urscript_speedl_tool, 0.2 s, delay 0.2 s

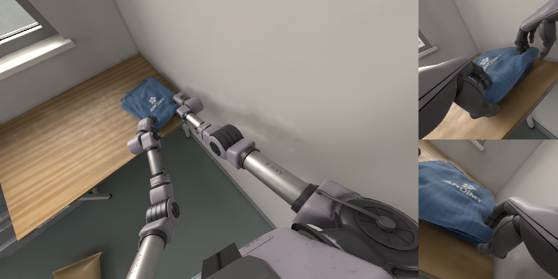R -188 739 517, -20 95 23, -62 -31 72, 44, tips 15 17 124, 23 76 125, 5 77 125, -13 77 121, -34 77 110. L -311 736 374, 14 92 37, 33 31 -89, 44, tips 15 -17 125, 23 -76 125, 5 -76 125, -13 -77 122, -34 -77 109. Base. Camera 816, 0 93 36, 100 0 0

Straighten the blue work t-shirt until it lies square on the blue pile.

speedl(in_tool([0.000, -0.003, 0.001, 0.00, 0.00, 0.00]), a=5) # right
rq_move(138) # right
set_thumb([0.000, 0.000, 0.000]) # right
set_index([0.000, 0.000, 0.000]) # right
set_middle([0.000, 0.000, 0.000]) # right
set_ring([0.000, 0.000, 0.000]) # right
set_little([0.000, 0.000, 0.000]) # right
speedl(in_tool([0.003, 0.002, 0.004, 0.00, 0.00, 0.00]), a=5) # left
rq_move(137) # left
set_thumb([0.000, 0.000, 0.000]) # left
set_index([0.000, 0.000, 0.000]) # left
set_middle([0.000, 0.000, 0.000]) # left
set_ring([0.000, 0.000, 0.000]) # left
set_little([0.000, 0.000, 0.000]) # left
set_base([0.000, 0.000, 0.00])
